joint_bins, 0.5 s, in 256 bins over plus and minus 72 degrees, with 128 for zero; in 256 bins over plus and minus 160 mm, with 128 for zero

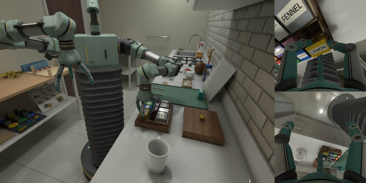R joints 108 33 -86 113 -112 119 86, 422 -122 283, 0 0 -100, -70 71 0, 142, tips 0 -82 146, 71 41 146, -71 41 146. L joints 69 44 -72 111 -146 123 -12, 461 217 78, -1 1 -100, 84 -54 -2, 47, tips 0 30 146, 27 -17 146, -28 -17 146. Torso joints 462. Base. Camera 1082 -7 533, -86 25 -44, 27 96 1

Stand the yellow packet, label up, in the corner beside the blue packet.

128 128 128 128 128 128 128 254 128 128 128 128 128 128 128 128 128 128 128 128 128 128 128 128 99 128 135 129 144 123 132 112 123 132 128 128 128 128
